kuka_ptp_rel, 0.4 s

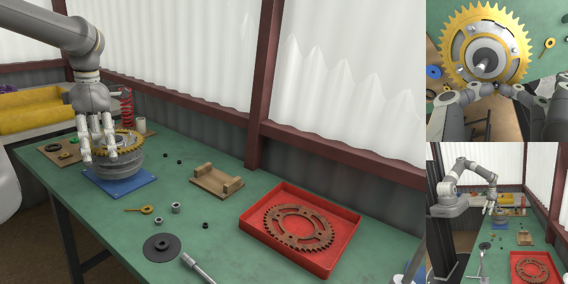R joints -99 62 -91 136 44 84 47, 377 161 881, -1 0 -100, -28 -96 0, 8, tips 0 -18 158, 30 120 161, 0 13 160, -30 120 161. Torso joints 705. Base. Camera 140 -581 1243, 61 66 -44, 75 -66 5

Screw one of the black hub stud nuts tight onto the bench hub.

PTP_REL {A1 0.07, A2 8.87, A3 -3.19, A4 0.35, A5 0.53, A6 10.53, A7 29.43}
GRIP(0.0)
SET_index({index_x 0.0, index_y -5.9, index_z 4.1})
SET_middle({middle_x 0.0, middle_y -1.7, middle_z 0.0})
SET_ring({ring_x 0.0, ring_y -10.0, ring_z 6.2})
